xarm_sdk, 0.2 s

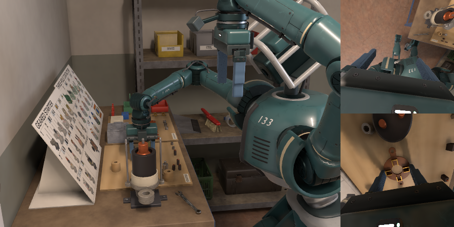R 429 -325 25, 0 0 -100, -100 2 0, 63. L 263 187 417, 0 0 -100, 0 -100 0, 110. Base. Camera 502 987 625, -13 -94 -32, -99 14 -1
right.set_servo_cartesian([429.0, -325.1, 25.1, 179.9, 0.0, -91.1])
right.set_gripper_position(488)
left.set_servo_cartesian([262.6, 187.5, 417.2, 179.7, -0.1, 0.0])
left.set_gripper_position(850)
base.move(0.0, 0.0, 0.0)

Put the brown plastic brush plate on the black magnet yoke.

right.set_servo_cartesian([429.0, -325.1, 26.1, 179.9, -0.1, -91.2])
right.set_gripper_position(430)
left.set_servo_cartesian([262.9, 187.2, 417.1, 179.7, -0.1, 0.0])
base.move(-0.2, -0.1, 0.0)
